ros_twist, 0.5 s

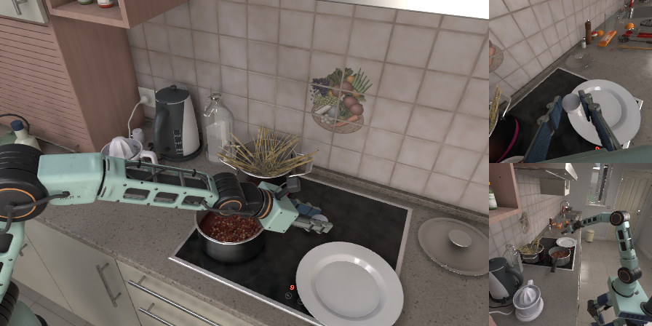R 544 -524 203, 60 -54 -59, -66 -75 1, 40. Camera -63 -641 864, 69 36 -63, 45 -89 -1

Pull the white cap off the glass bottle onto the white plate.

twist: {linear: {x: -0.037, y: -0.167, z: -0.145}, angular: {x: 0.00, y: 0.00, z: -0.23}}
gripper: {position: 0.030}
